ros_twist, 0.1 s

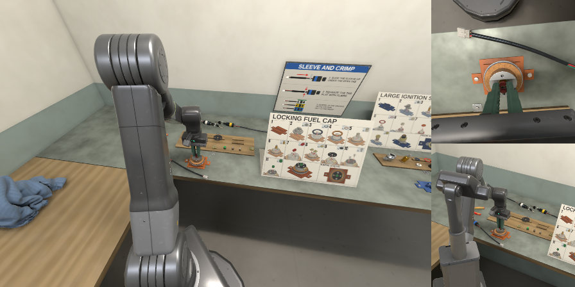R 423 -302 62, 0 0 -100, 70 72 0, 11. Camera -100 -50 643, 61 -43 -67, -58 -82 0

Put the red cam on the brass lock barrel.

twist: {linear: {x: -0.010, y: 0.004, z: -0.008}, angular: {x: 0.00, y: 0.00, z: 0.00}}
gripper: {position: 0.000}
